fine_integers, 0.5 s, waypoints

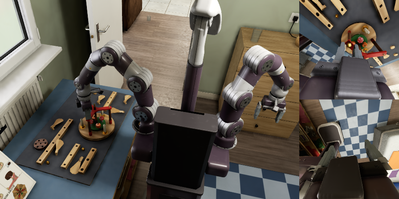R 225 -378 305, 0 0 -100, 0 -100 0, 94. L 113 540 197, 0 -1 -100, 83 56 0, 28. Base. Camera -796 49 1166, 75 13 -65, 21 -98 5
22534,-37782,30490,31386,-9,-1,9400,11322,54045,19664,14652,27705,-86,2849,0,0,0

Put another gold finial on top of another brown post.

22539,-37762,30475,31391,3,-42,9400,5523,58279,19240,16402,26767,-132,2848,76,20,1
